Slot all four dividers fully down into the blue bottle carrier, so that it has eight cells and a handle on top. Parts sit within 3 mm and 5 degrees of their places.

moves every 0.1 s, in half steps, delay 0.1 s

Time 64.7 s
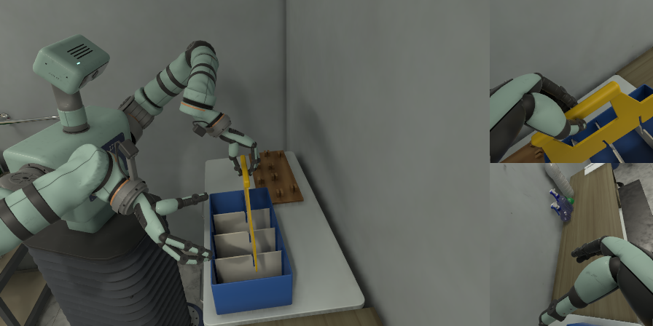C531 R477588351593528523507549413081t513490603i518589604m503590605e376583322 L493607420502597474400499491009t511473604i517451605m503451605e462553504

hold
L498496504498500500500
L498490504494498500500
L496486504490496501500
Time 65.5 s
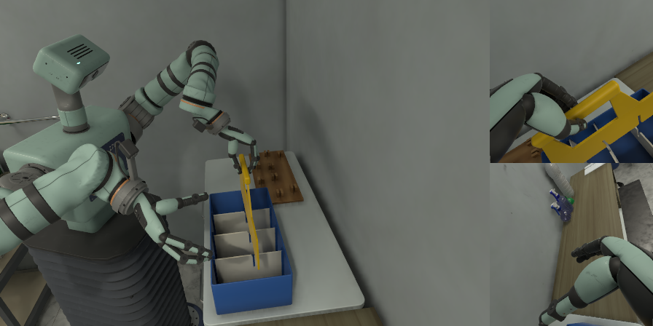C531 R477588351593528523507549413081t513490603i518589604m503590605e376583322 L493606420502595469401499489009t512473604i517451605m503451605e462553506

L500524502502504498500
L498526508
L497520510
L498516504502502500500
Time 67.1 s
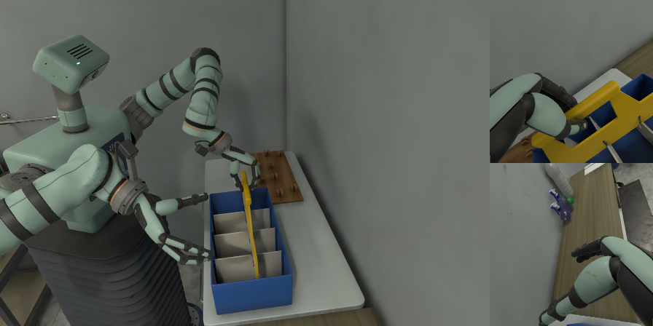C531 R477589351593528523507549413081t513490603i518589604m503590605e376583322 L493621419502597475400500491009t512473604i517451605m503451605e465558502

L498550504
L498552504
L498550502
L498536502
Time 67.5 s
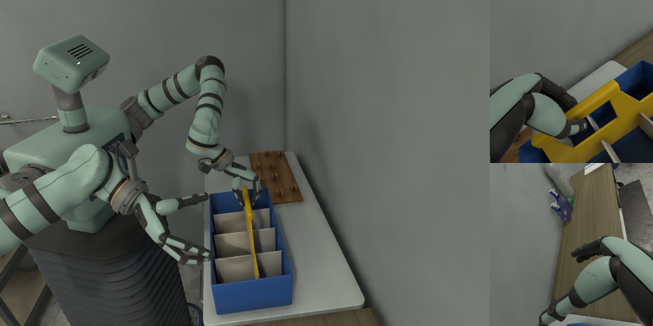C531 R477589351593528523507549413081t513490603i518589604m503590605e376583322 L493633420502597474400500491009t512473604i517451605m503451605e468563500

L498520502
L498508504
hold
hold
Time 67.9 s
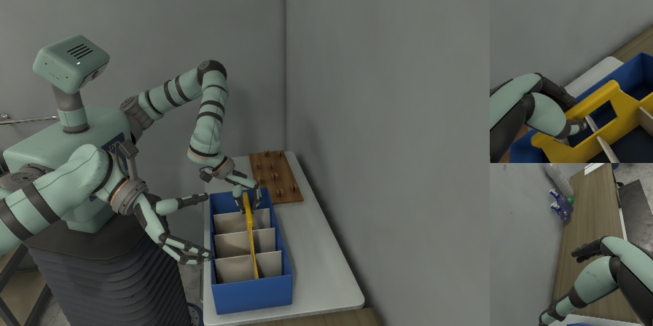C531 R477588351593528523507549413081t513490603i518589604m503590605e376583322 L493637420502597474400500491009t513473604i517451605m503451605e469567498

hold
Lt501490497i500505498m500505498
Lt500497499i500502499m500502499
Lt500501500i500499500m500499500
Lt500501500i500499500m500498500
Lt500502500i500498500m500498500
L498498502t500502500i500497500m500497500
Lt500506500i500493500m500493500
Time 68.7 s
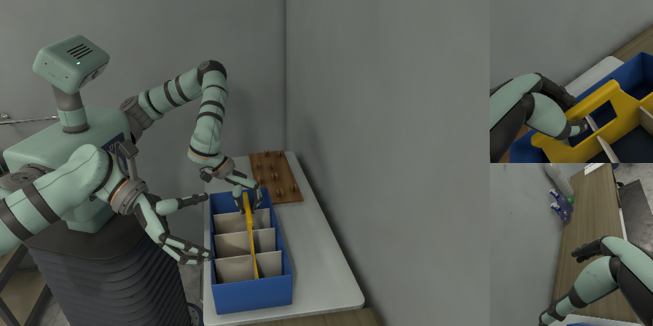C531 R477589351593528523507549413081t513490603i518589604m503590605e376584322 L493637420502597474400500491013t513475605i518450605m503450605e469567498

Lt500510500i500488500m500488500
Lt500513500i500485500m500485500
Lt500509500i500489500
hold
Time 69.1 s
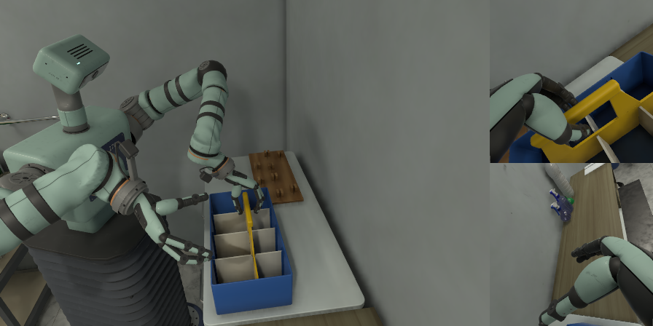C531 R477589351593528523507549413081t513490603i518589604m503590605e376583322 L493637420502597474400500491032t512484605i518439605m503439605e469567498

hold
hold
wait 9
L498494502
L498492502
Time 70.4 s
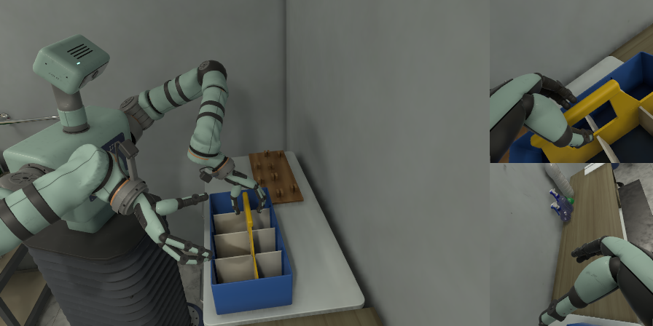C531 R477589351593528523507549413081t513490603i518589604m503590605e376583322 L493637420502597474400500491044t512489605i518433605m503432605e469567498

L498490504
L498486504
L498480502
L498468502
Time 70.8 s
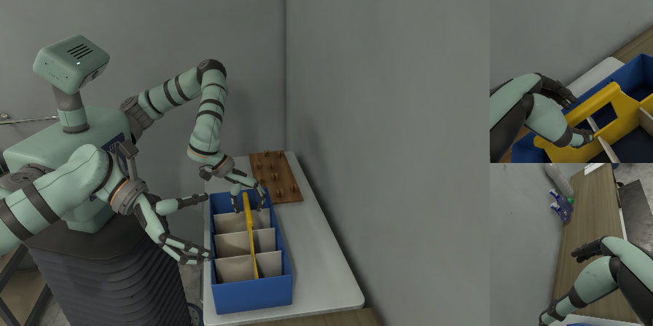C531 R477589351593528523507549413081t513490603i518589604m503590605e376583322 L493636420502597474400500491044t512489605i518433605m503432605e469566499

L496454502
L488432503
L474416501
L450420499
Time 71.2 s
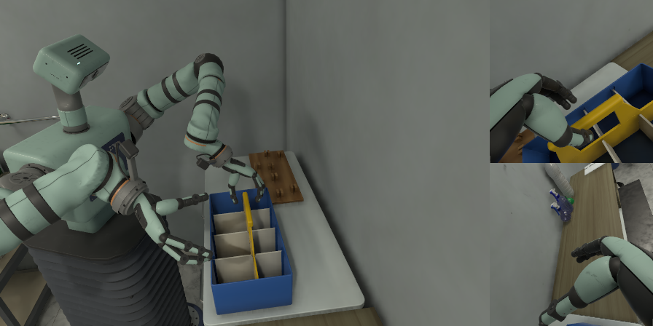C531 R477589351593528523507549413081t513490603i518589604m503590605e376583322 L492626420502597474400500491044t512489605i518433605m503432605e467560500

L434434495
L438452495
L452472499
L474488501
